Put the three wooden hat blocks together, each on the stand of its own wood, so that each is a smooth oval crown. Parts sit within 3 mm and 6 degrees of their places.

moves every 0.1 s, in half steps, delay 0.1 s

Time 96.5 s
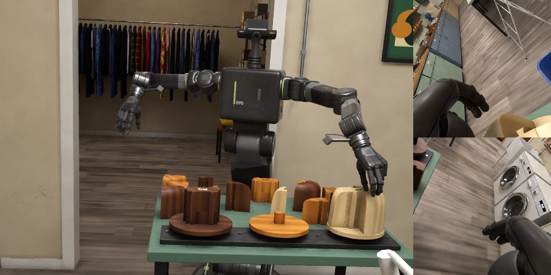C511 R424588728500600500471500404096t515488623i521606624m504606625r487607622l472604602e422545830 L634604600522597494486509599046t514486624i524425626m507426625r490457556l478458551e638545703

Lt501510500i500491500m500490500r500502506l501502505
Ll501501504
Lm499497500l501502504
Lt502503500r500500502l500500504
Ri501500500r500492501l500498501 Lt502502500r500500502l500500504
Ri502500500m501500500r500462496l502480507 Lt502501500r500500502
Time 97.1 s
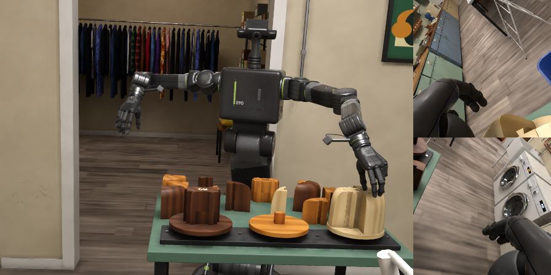C511 R424588728500600500471500404096t515488623i521606624m504606625r487607622l472604602e422545830 L634604600522597494486509599065t514494624i524415626m506415625r490460562l479461557e638545703

Rm502500500r502437471l505448498 Lt502500500r500500502
Ri502500500m502500500r502445450l507437471 Lr500500502
Rr502471451l505457452 Lt502499500
Rr501494472
Lt502498500
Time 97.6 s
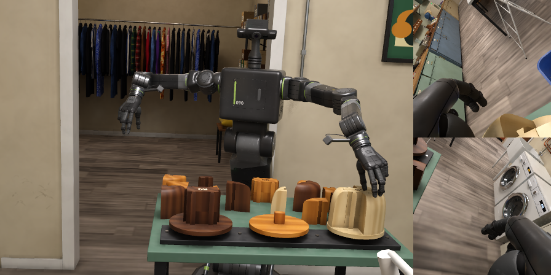C511 R424588728500600500471500404096t515488623i524605624m506606625r490540577l479538579e422545830 L634604600522597494486509599064t515494624i524415626m506415625r490460565l478461560e638545703

Rr501501497
R508490499500502500500r500500498l501500498 L502492504t502498500
R521476491500508500500 L499476512498502500500t502497501
R546470479500518500500r500500499 L498458534500506502500t500498501
R576478467500528500500 L493450566502514506500t499499500
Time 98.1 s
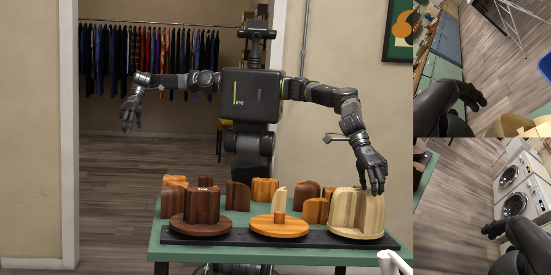C511 R425587728500600500470500405096t515488623i524605624m506606625r490540567l479539561e421547828 L634604600522597494486509599063t516493624i524415626m506415625r490460566l478461560e640544703

R599490457500536500500t500505501i500491501m500494500 L492450592503518510500
R608502453500538500500t500511501i500486501m500489500 L491458604503520510500
R608514451500540500500t500511501i500486501m500488500 L488464607505520510500
R602526453500538502500t500512500i500496500m500488500e542558365 L486472607505520510500e579488572
R602534453500538500500t500505500i500496500m500495500e545532371 L484478609507522511500
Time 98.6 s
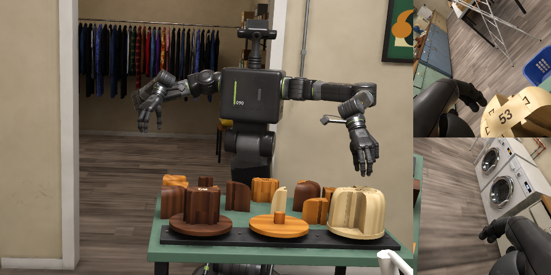C511 R445585718501600500446500416086t515495624i524594626m506599625r490540566l479539560e425568801 L632593619516598493498508600061t516491624i524415626m506415625r490460566l478461560e663539718

R599538455500536500500t500505500m500495500e544506383 L484484609507522511500
R597542457500536500500t500510501i500494500m500496500r500500499l500500499e546492389 L484488611507522511500
R593546458500534500500t500502500i500499500m500498500r500501500e548474395 L486490611507522511500
R593552458500536500500e550458395 L484494609507522509500
R591552458500536500500e555448398 L485494599507520509500
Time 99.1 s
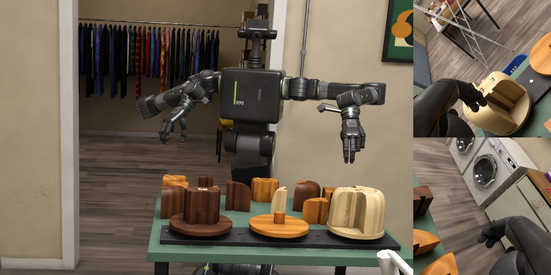C511 R473596705500600500420500440064t515508625i524587626m506588625r490540566l479539559e436570772 L627589648506600495518504598061t516491624i524415626m506415625r490460566l478461560e678539736

R589556460500534500500e571462403 L486498581508516507500
R587558460500534498500l500500501e582482414 L492498558506512504500
R585558462500532498500r500499500e590494422 L494496534
R579554463500530498500e589492432 L495496516
R560546474500522500500e572484449
